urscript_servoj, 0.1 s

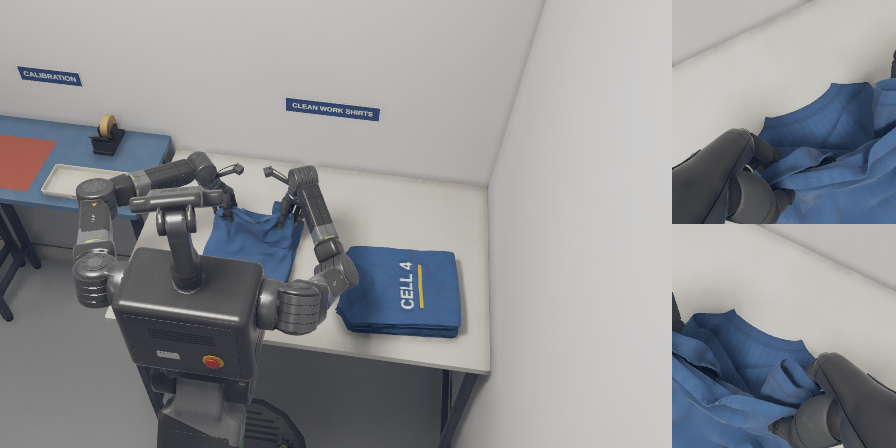R joints 49 13 -35 74 42 -94 39, 527 -80 898, -47 27 -84, 88 1 -48, 0, tips 15 36 126, 21 51 126, 6 51 127, -13 48 122, -27 49 109. L joints 76 27 -88 76 80 -66 58, 522 76 898, -46 -28 -84, -88 0 48, 0, tips 14 -44 122, 24 -54 126, 4 -54 125, -13 -49 122, -28 -51 109. Torso joints 350. Base. Camera -767 -375 2444, 65 6 -76, 14 -99 4
servoj([0.8471, 0.2208, -0.6034, 1.2840, 0.7306, -1.6473, 0.6819]) # right
rq_move(255) # right
set_thumb([0.015, 0.036, 0.126]) # right
set_index([0.021, 0.051, 0.126]) # right
set_middle([0.006, 0.051, 0.127]) # right
set_ring([-0.013, 0.048, 0.122]) # right
set_little([-0.027, 0.049, 0.109]) # right
servoj([1.3228, 0.4777, -1.5348, 1.3202, 1.3912, -1.1578, 1.0039]) # left
rq_move(255) # left
set_thumb([0.014, -0.044, 0.122]) # left
set_index([0.024, -0.054, 0.126]) # left
set_middle([0.004, -0.054, 0.125]) # left
set_ring([-0.013, -0.049, 0.122]) # left
set_little([-0.028, -0.051, 0.109]) # left
set_torso([0.350])
set_base([0.000, 0.000, 0.0000])

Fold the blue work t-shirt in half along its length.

servoj([0.8934, 0.2036, -0.6447, 1.1500, 0.7717, -1.6180, 0.6627]) # right
set_thumb([0.019, 0.072, 0.109]) # right
set_index([0.019, 0.031, 0.117]) # right
set_middle([0.005, 0.040, 0.121]) # right
set_little([-0.028, 0.050, 0.109]) # right
servoj([1.3028, 0.4219, -1.5285, 1.1885, 1.4502, -1.1818, 0.9191]) # left
set_thumb([0.018, -0.069, 0.110]) # left
set_index([0.020, -0.038, 0.118]) # left
set_middle([0.005, -0.046, 0.121]) # left
set_ring([-0.013, -0.050, 0.122]) # left
set_little([-0.028, -0.050, 0.109]) # left
set_base([0.000, 0.000, -0.0002])
